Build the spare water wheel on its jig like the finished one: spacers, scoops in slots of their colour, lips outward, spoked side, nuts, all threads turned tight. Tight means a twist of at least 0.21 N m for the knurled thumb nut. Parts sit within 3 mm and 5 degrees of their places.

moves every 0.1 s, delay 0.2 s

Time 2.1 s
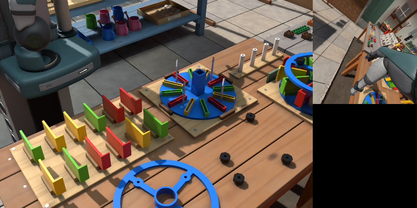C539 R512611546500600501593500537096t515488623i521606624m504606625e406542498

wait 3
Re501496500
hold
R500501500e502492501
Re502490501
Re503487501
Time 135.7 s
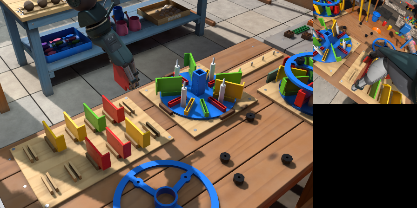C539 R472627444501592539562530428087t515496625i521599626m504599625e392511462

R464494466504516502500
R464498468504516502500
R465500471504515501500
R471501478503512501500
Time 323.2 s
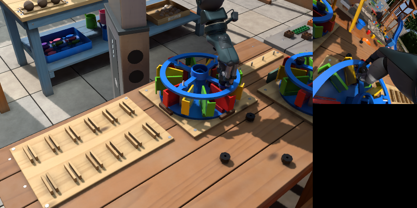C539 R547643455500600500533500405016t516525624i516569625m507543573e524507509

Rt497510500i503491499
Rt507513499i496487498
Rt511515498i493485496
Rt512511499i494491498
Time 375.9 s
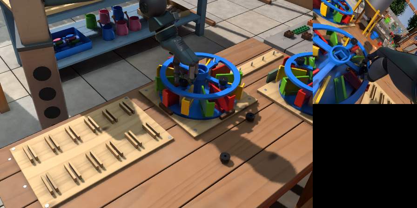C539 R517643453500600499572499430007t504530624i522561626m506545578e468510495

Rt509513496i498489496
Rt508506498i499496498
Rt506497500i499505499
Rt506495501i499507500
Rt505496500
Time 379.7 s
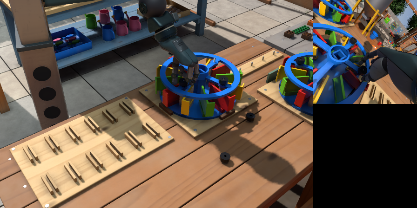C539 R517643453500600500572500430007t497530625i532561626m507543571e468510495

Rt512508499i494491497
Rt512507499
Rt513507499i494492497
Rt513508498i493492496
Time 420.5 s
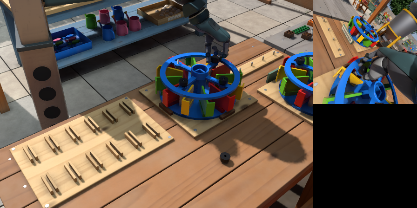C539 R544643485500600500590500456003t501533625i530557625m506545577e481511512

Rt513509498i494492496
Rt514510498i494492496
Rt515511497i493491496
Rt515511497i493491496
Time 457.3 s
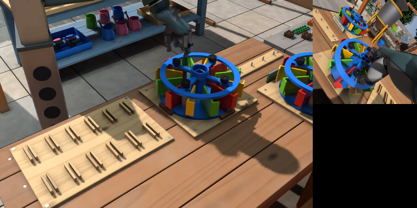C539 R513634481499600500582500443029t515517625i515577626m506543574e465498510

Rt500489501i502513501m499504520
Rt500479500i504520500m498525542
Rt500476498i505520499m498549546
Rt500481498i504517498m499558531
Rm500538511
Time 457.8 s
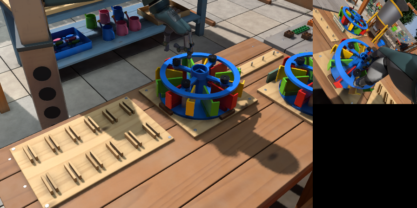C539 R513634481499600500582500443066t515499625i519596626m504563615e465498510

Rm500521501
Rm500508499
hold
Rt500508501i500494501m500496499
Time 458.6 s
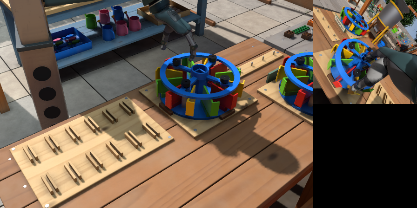C539 R513634481498600497585500447082t515499625i521594626m504598625e465498510

R501500503490485505500t500514500i500488500m500488500
R500500502493489503500t500513500i500488500m500488500
Rt500504500i501495500m500488500
R500500501499498500500t500502500i501495500m500495500
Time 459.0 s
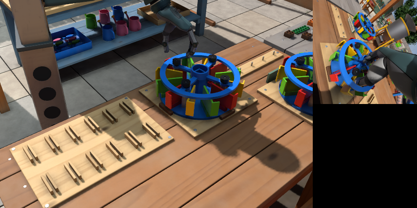C539 R513634482494598480595500469049t515516624i521578625m504582625e466498512

Rt500502500i500497500m500495500
R500500500500500500500
Ri500498500m500498500
Ri500499500
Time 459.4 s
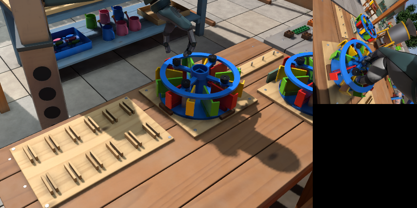C539 R513634482494598479596500471041t515518624i521574625m504575625e466498512

R500501500t500501500i501500500
R500509500i500501500
R500517500
R500520500
R501518500
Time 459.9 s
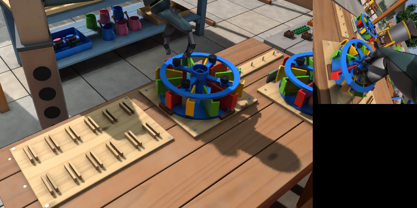C539 R513637482494598479596500471038t515520624i521573625m504574625e467499511

R500511501
hold
hold
Rt500505500i500495500m500495500
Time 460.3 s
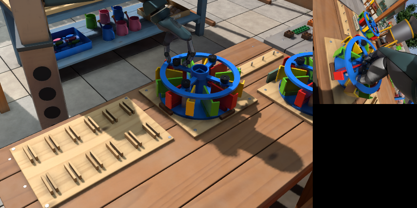C539 R513643482494598479596500471038t515520624i521574625m504574625e472504508

hold
Rt500505500i500495500m500495500
Rt500504500i500495500m500495500
Rt499504500i500495500m500495500
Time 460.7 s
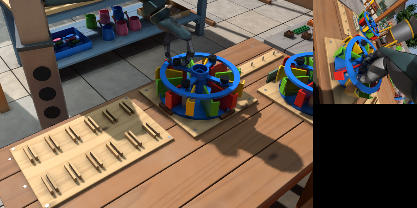C539 R513643482494598479596500471030t516524624i521569625m504569625e472504508

Rt499504500i500495500m500495500
Rt500502500i500495500m500495500
Rt500505499i500497499m500498499
Rt502520494i499488496m500494498
Rt503534486i499479491m500490495
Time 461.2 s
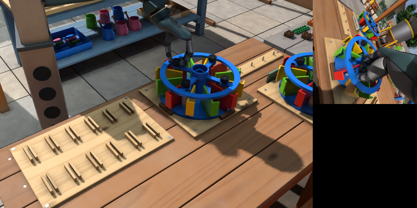C539 R513643482494598479596500471021t515528625i521563625m504564625e472504508

R500500500501501500500t504538482i499476489m500487494
R500500499504505499500t503536484i499476490
R500499498507510498500
R500499496508513496500t502534484m502485494
R500499496508513496500i495482492m502484493
R500499496508513496500i495483492
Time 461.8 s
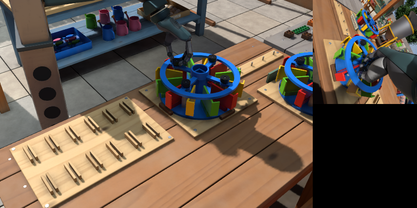C539 R513643482494599487592500462013t517532624i525557624m503564625e472504507

R500499496508514495500
R499499495508514495500
R498499494507514495500
R498499494507514494500t507535483
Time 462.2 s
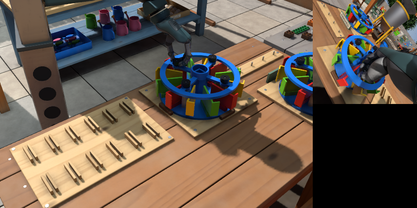C539 R513643483499600499583500445014t513532623i523557624m504565625e471504507

R497499494507514493500i497482491m501485495
R496499494507514493500
R496499494507515493500
R494499493507515492500
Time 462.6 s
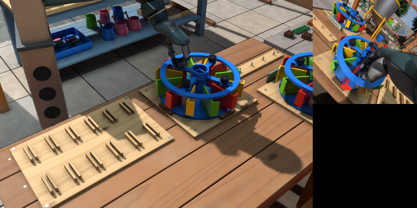C539 R514643483508599508572500430014t513532623i520557624m504566625e471505506

R493499493507514492500
R493499494505510495500
Rt505535483i501482491m500483494
hold
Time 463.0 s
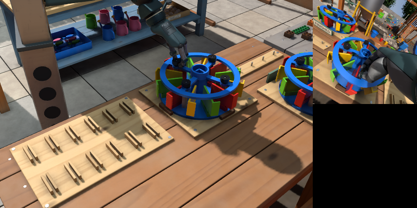C539 R515643482521597514558499419005t520538622i519553622m504564624e472506504

hold
hold
R498499498500500500500
hold
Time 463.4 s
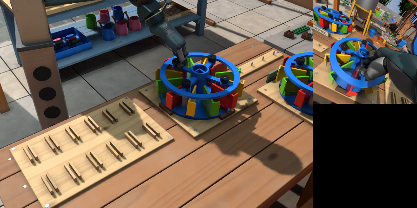C539 R514643482522597514557499418001t524541622i523551622m503563625e471506504

Rt496530484i497485492m501484494
Ri497485493
R499500499500500500500
Rt496527485i499483491m502485494
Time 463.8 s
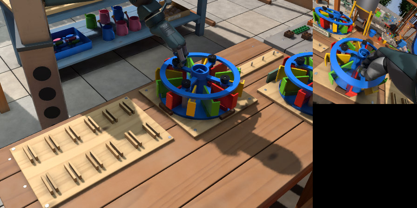C539 R515643481522597514557499418000t524541622i522551622m503562625e472506504

R496500502t496520488i499480490m502487495
Rt496519488
Rt496518487i500480490m500487494
R500500501500500500500t496518487i498479490 B500500500
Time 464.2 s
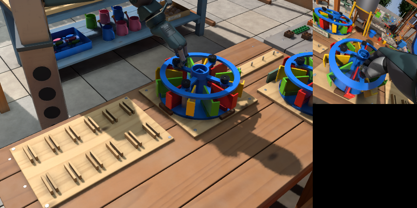C539 R515643480522597514557498418000t525550618i519554624m505557624e472506504

R500500501i497480490m500487494
Rt496517487
Rt496517487i495481491
Rt496517487i493483491
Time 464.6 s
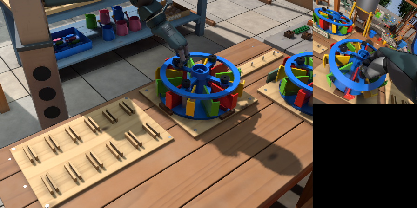C539 R516643480523596513557498418000t525549618i525555625m504555624e472507504

Rt497515488i491485493m500490495
Rt496503495i491495497m500498497
Rt492482503i494511503m499511500
Rt492466506i501524505m499517501
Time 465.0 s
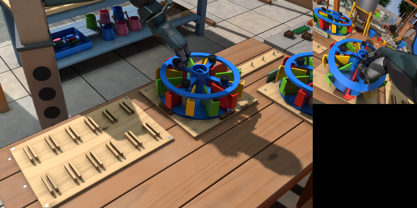C539 R516643480523596513557498418000t524549616i524555624m505554624e472507504

Rt491463507i501524504m499517502
Rt489464507i500515501m500511501
Rt488471506i500503499
Rt492487503
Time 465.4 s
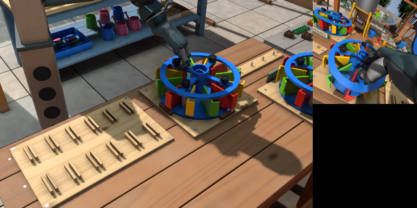C539 R516642480523596513557497418022t524535617i521574629m504569625e471506504

R499497501t500504501i500498498
R495487502500499502500t502510500
R492480502499497504500t503510500i500498498
R495483501495492505500
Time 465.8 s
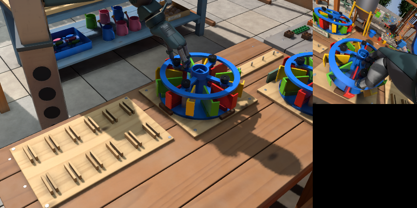C539 R515642480522597514557498418051t512509623i521577628m504573625e471506504

R498491501492487506500
R500495501491485507500t501502500i500499500
R501496501491485508500
R500497502491484508500t500501501
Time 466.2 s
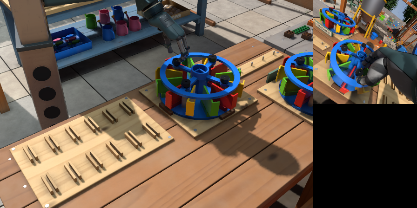C539 R512636481513599508568497427041t515518623i521575626m504574625e466499508

R500498502491485507500t500501501
R500499502491485507500
R500498502491485507500
R499498501491486506500
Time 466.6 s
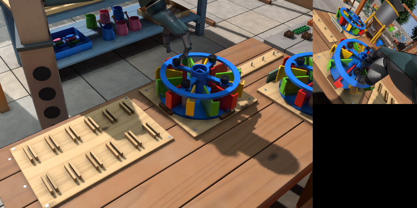C539 R512635481502600498582497443039t515519624i521574626m504574625e465498510

R499499501492487506500
R500500501494489505500
R500499501496492504500
R500499501498496502500
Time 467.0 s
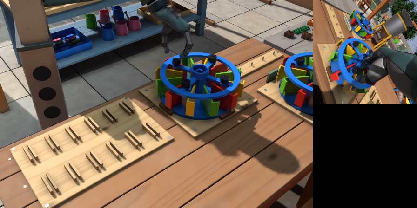C539 R511634481494598483593499464039t515520624i521574626m504574625e465498511

R500500501
hold
R500500500500500500500
hold
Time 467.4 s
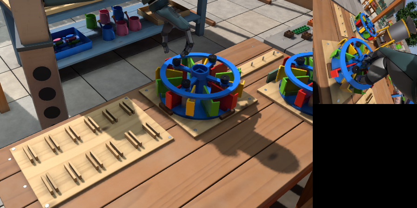C539 R511634481493598480595501469039t515520624i521574626m504574625e465497511

hold
R502510501500499500500
R504520501
R504522501499499499500
R504517501499499499500
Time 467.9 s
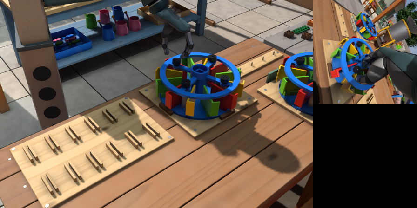C539 R512638481493598480595501470039t515520624i521574626m504574625e468500510

R502510501
hold
hold
Rt500505500i500493499m500496500
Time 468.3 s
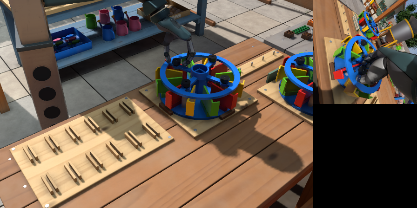C539 R513643482494598479596500471039t515520624i521574626m504574625e472504508

hold
Ri500494500m500496500
Rt500504500i500496500m500496500
Rt500504500i500496500m500496500
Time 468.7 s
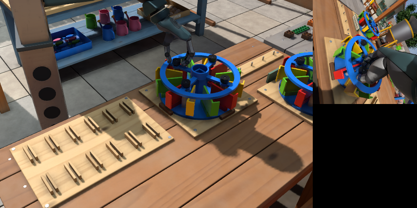C539 R513643482494598479596500471030t515524624i521568625m504570625e472505508

Rt500504500i500495500m500496500
Rt500504500i500499500m500496500
Rt500499500m500496500
Ri500501499m500498500
Rt501515496i499488497m500496499
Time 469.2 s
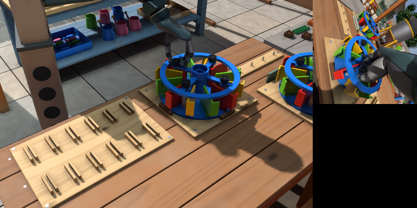C539 R513643482494598479596500471024t515526625i521566625m504565626e472505508

Rt502527491i499481494m500493497
Rt502525492i499483495
Rt503527490i499481493m500491496
R500499499504505499500
R500499498507510498500t503527489
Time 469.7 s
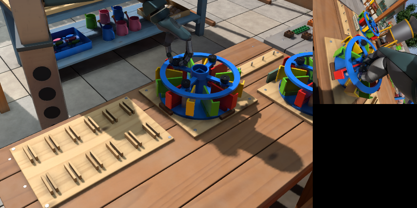C539 R513643482494598479596500471019t515530624i522563625m504564625e472505508

R500499498508513496500t504528489
R499499497508514496500t505531487i498479492m501490496
R499499497508514496500t507535484i498477490m501489495
R499499497508513496500t509537483i498476489m501488495
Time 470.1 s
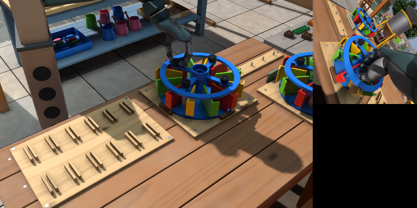C539 R513643482496599489590499457018t512530624i522562625m503564625e472504507

R499499497507513495500
R499499497507513495500t511536483i495480491
R499499497507514494500t512536482i493484492m501487494
R499499497507514494500
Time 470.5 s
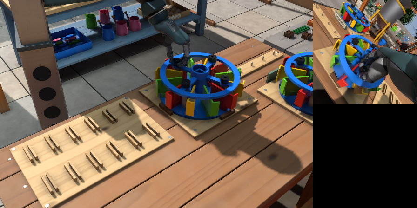C539 R513643482501600501581500441014t510531624i528556623m504564625e471504506

R499499496507514493500t515536483i494482491m501485494
R499499496507514493500
R498499496506514492500t518535483
R496500495506513493500t520536482
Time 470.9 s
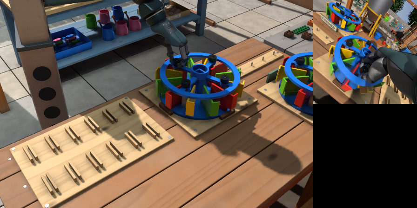C539 R513643482512599510568500426015t507532623i523558624m504566625e471505505

R495500494504509495500t511538483i500478490
Rt498527486m501485495
Rt494516492
Rt494514492i501480490m500490496
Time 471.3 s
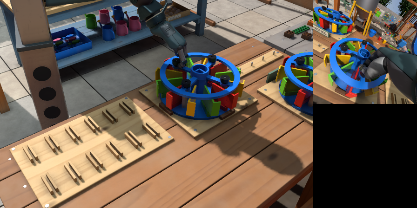C539 R515643481522596514556499417000t526551617i518555623m504559623e472506504

R493500503t494512493i501478490m500490496
R499499500500500500500t493512493m501489496
Rt493513493
Rt493514492i500478489m501490496
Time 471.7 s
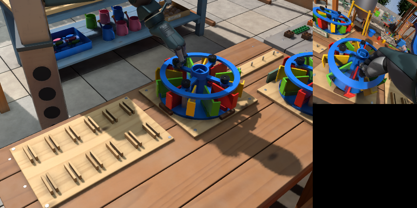C539 R514643480523596514556499417000t528555615i519555624m504558623e471506504

Rt493515492i500478489m500490496
hold
R499500501500500500500t492516491i499478489m500490495
R500500501t492516490m501490495
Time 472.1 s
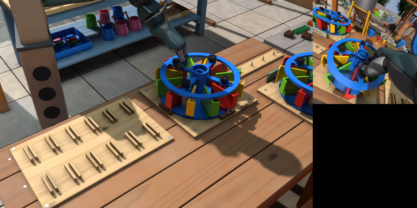C539 R515642480523596514556498417000t529555616i520553624m504555624e471506503

Rt492515489i498478490m501490495
Rt493515489i498479490
Rt493515488i497480490
Rt495514489i496482491m500492496
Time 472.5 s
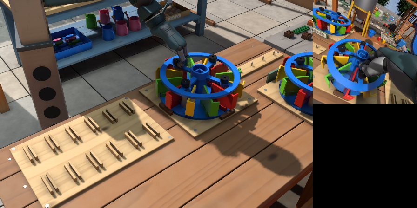C539 R515642479524596514556498417000t530554616i521551624m505553623e471507503

Rt492501497i496495498m499500499
Rt489478504i496513503m499511501
R498500501t489468505i496525506m499516502
Rt492470505i498521505m499519502
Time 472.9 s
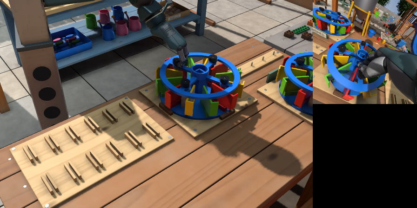C539 R515642480524596514556498417000t529549615i520551624m505555623e471506504

R497501501t492476504i500517502
Rt489478505i500505499m500506500
Rt488483504i501503498
Rt487490503i501502498
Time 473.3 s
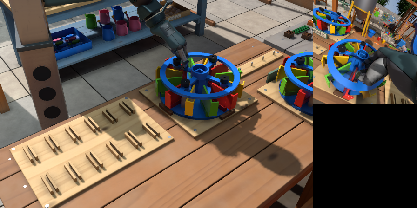C539 R515642480524596514556498417038t522520621i519573629m504573625e471506504

Rt496502501i501501497
R499497501500499501500t501507500i501501498
R495488503499497503500t504508500
R493481505497494504500
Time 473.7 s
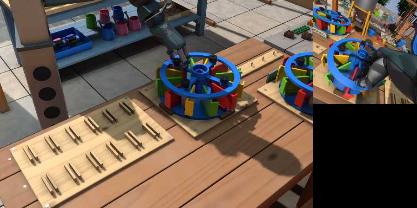C539 R515642480523596514556499417044t513515623i520574627m504573625e471506504

R495484505494489506500t501503501
R499492503492486507500t500502501i501499499
R501496502491485507500
R501497502491484507500
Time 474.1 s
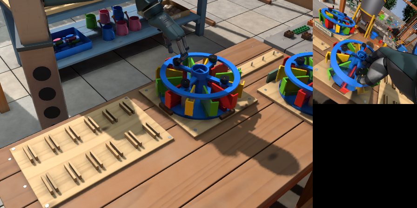C539 R512636481515598510565498424039t515519624i520574626m504573625e467501507

R500497503491484508500
R500498503491484507500
R500498503491485507500
R500498503492485507500
